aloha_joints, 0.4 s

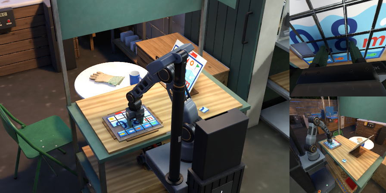R joints -21 21 122 0 37 22, 410 136 53, 0 0 -100, -2 -100 0, 62. Torso joints 493. Base. Camera -1122 898 1419, 72 -39 -57, -48 -88 -1
[-0.371, 0.359, 2.134, 0.001, 0.654, 0.388, 0.66, 0.493, 0.000, 0.000, 0.000]

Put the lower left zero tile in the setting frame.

[-0.367, 0.333, 2.131, 0.001, 0.682, 0.385, 0.66, 0.493, 0.000, 0.000, 0.000]
